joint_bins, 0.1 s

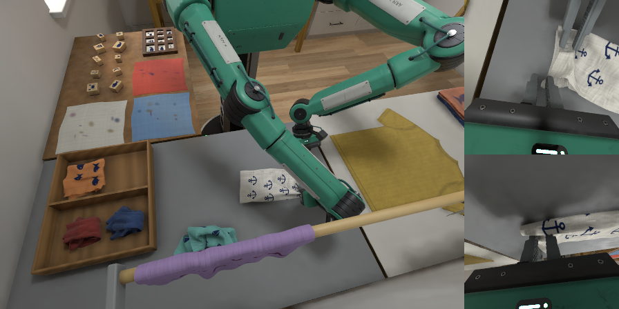R joints 73 -13 -110 23 -60 100 -144, 599 55 17, -61 -1 -79, 0 -100 1, 14. L joints 91 17 -134 117 -148 71 -54, 516 91 17, 59 6 -81, 4 -100 -4, 14. Torso joints 651. Base. Camera 826 -283 719, -50 15 -85, 24 97 3

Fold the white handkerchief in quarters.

126 123 127 116 127 132 122 32 128 128 128 128 128 128 128 33 128 128 128 128
